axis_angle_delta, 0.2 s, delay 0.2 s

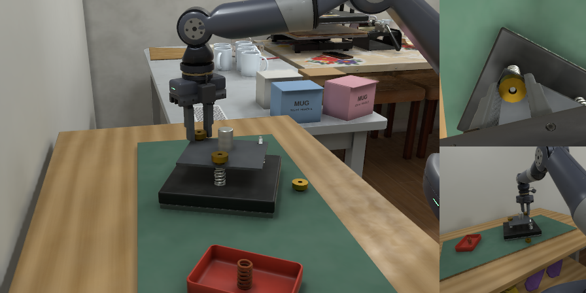R 678 99 108, -1 0 -100, -72 -69 1, 32. Base. Camera 465 999 444, 17 -91 -37, -98 -18 0

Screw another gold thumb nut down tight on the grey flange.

position: 0.0 0.0 0.1; rotation: -0.01 -0.01 -1.00 51.2; gripper: 2.9
